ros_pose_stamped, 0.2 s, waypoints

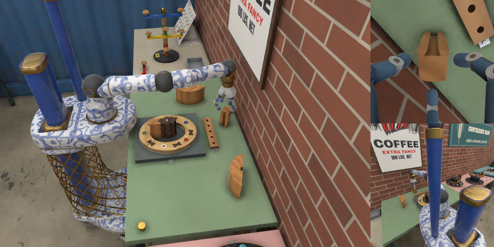R 714 7 115, 5 1 -100, -42 91 -1, 66, tips 0 -41 146, 35 21 146, -35 21 146. Base. Camera 355 -1145 1068, 8 74 -67, 99 -13 -2
pose: {position: {x: 0.7141, y: 0.0066, z: 0.1155}, orientation: {x: -0.217, y: 0.976, z: -0.001, w: 0.026}}
gripper: {position: 0.0661}
thumb: {thumb_x: 0.0000, thumb_y: -0.0410, thumb_z: 0.1464}
index: {index_x: 0.0355, index_y: 0.0206, index_z: 0.1462}
middle: {middle_x: -0.0354, middle_y: 0.0207, middle_z: 0.1459}
base: {forward: 0.0000, left: 0.0000, turn_left: 0.000}

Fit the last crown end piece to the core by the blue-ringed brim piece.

pose: {position: {x: 0.7135, y: 0.0067, z: 0.1018}, orientation: {x: -0.217, y: 0.976, z: -0.001, w: 0.027}}
gripper: {position: 0.0666}
thumb: {thumb_x: 0.0000, thumb_y: -0.0413, thumb_z: 0.1464}
index: {index_x: 0.0357, index_y: 0.0209, index_z: 0.1462}
middle: {middle_x: -0.0356, middle_y: 0.0209, middle_z: 0.1459}
